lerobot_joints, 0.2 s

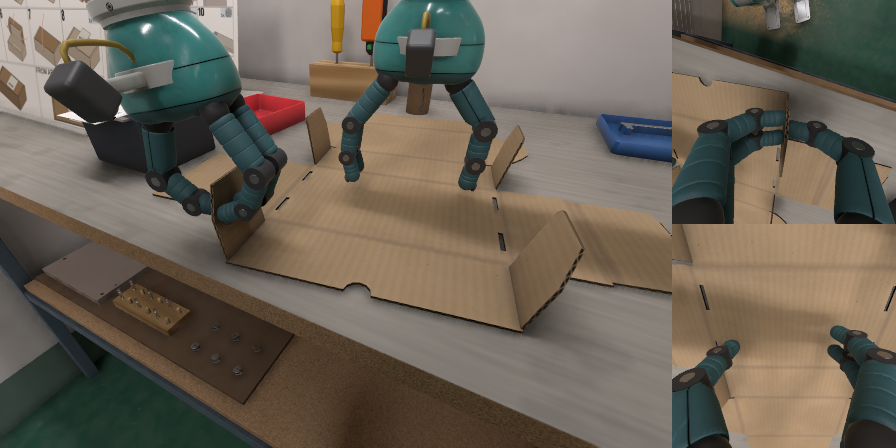R joints 105 42 -91 89 96 -73 -10, 505 -63 42, 0 0 -100, 21 98 0, 100, tips 0 -59 145, 12 58 147, -12 58 146. L joints 98 60 -88 112 94 -62 -31, 424 101 34, -5 -20 -98, 20 96 -21, 0, tips 0 9 129, 12 -5 130, -12 -6 131. Torso joints 448. Base. Head 2 35. Camera 193 3 187, 82 3 -57, 4 -100 0
{"right_j1.pos": 105.4, "right_j2.pos": 42.3, "right_j3.pos": -91.4, "right_j4.pos": 89.0, "right_j5.pos": 95.9, "right_j6.pos": -73.0, "right_j7.pos": -9.9, "right_grip.pos": 79, "right_thumb_x.pos": 0.0, "right_thumb_y.pos": -59.0, "right_thumb_z.pos": 145.5, "right_index_x.pos": 11.5, "right_index_y.pos": 58.4, "right_index_z.pos": 146.6, "right_middle_x.pos": -11.5, "right_middle_y.pos": 57.8, "right_middle_z.pos": 146.4, "left_j1.pos": 97.7, "left_j2.pos": 59.7, "left_j3.pos": -88.4, "left_j4.pos": 112.3, "left_j5.pos": 94.3, "left_j6.pos": -62.5, "left_j7.pos": -30.9, "left_grip.pos": 0, "left_thumb_x.pos": 0.0, "left_thumb_y.pos": 9.4, "left_thumb_z.pos": 129.4, "left_index_x.pos": 11.5, "left_index_y.pos": -5.2, "left_index_z.pos": 130.2, "left_middle_x.pos": -11.5, "left_middle_y.pos": -6.4, "left_middle_z.pos": 130.7, "t1.pos": 447.9, "forward.pos": 0.0, "left.pos": 0.0, "turn_left.pos": 0.0, "pan.pos": 2.0, "tilt.pos": 34.7}

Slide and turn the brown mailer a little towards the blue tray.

{"right_j1.pos": 105.8, "right_j2.pos": 42.9, "right_j3.pos": -91.1, "right_j4.pos": 89.8, "right_j5.pos": 96.1, "right_j6.pos": -73.4, "right_j7.pos": -9.4, "right_grip.pos": 71, "right_thumb_x.pos": 0.0, "right_thumb_y.pos": -51.5, "right_thumb_z.pos": 145.5, "right_index_x.pos": 11.5, "right_index_y.pos": 50.4, "right_index_z.pos": 146.7, "right_middle_x.pos": -11.5, "right_middle_y.pos": 48.8, "right_middle_z.pos": 146.4, "left_j1.pos": 97.7, "left_j2.pos": 59.7, "left_j3.pos": -88.4, "left_j4.pos": 112.4, "left_j5.pos": 94.3, "left_j6.pos": -62.5, "left_j7.pos": -30.8, "left_grip.pos": 0, "left_thumb_x.pos": 0.0, "left_thumb_y.pos": 0.5, "left_thumb_z.pos": 124.2, "left_index_x.pos": 11.5, "left_index_y.pos": 0.7, "left_index_z.pos": 127.1, "left_middle_x.pos": -11.5, "left_middle_y.pos": 1.6, "left_middle_z.pos": 125.8, "t1.pos": 448.0, "forward.pos": 0.0, "left.pos": -0.1, "turn_left.pos": 0.0, "pan.pos": 2.0, "tilt.pos": 34.6}
